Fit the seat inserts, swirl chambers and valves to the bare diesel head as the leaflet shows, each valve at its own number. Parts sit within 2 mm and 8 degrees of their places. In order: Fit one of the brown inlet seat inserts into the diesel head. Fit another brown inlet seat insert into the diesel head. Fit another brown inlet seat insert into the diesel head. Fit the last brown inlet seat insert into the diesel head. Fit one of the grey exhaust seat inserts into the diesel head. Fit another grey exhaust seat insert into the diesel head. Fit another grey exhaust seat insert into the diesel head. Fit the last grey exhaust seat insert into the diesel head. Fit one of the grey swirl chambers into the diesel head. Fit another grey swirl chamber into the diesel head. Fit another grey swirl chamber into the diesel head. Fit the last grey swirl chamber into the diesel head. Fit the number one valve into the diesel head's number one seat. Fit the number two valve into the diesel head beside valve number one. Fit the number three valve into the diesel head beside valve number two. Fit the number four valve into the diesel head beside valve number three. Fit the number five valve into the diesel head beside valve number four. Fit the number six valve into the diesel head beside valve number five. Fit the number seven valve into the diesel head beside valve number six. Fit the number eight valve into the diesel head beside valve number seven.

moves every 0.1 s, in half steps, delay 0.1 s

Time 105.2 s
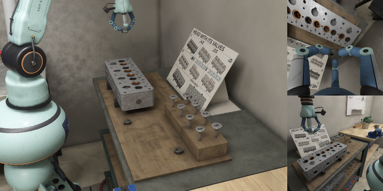C527 R474595601500600501474500597024t500478632i514509629m481511632e419506538

R478500471499464501500
R478504471500462500500
R479512472500462500500
R479520475500462500500
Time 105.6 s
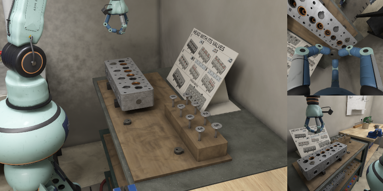C527 R469595595500600500448500586024t500478632i514509629m481511632e415504532

R485526481500464500500
R488532483499464501500
R491534489500464500500
R494536495500464500500
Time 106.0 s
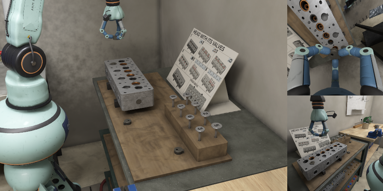C527 R465601590500600500426500567024t500478632i514509629m481511632e413503530

R497536497500462500500
R500538497500462500500
R501538499500462500500
R500536500500464500500
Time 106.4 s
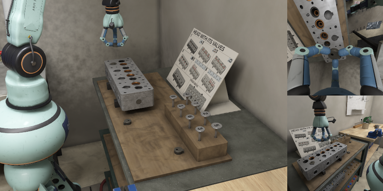C527 R464609589500600500410500543024t500478632i514509629m481511632e414504532

R500536500500464500500t500517487i488492491m519483482
R500538500501462499500
R500538500501464499500
R500536500500464500500
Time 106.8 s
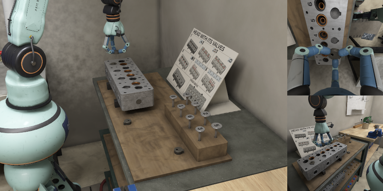C527 R464618589500600500401500516024t500478632i514509629m481511632e417505535

R500536500500464500500
R500538500500462500500
R500538500500462500500
R499536499501466501500
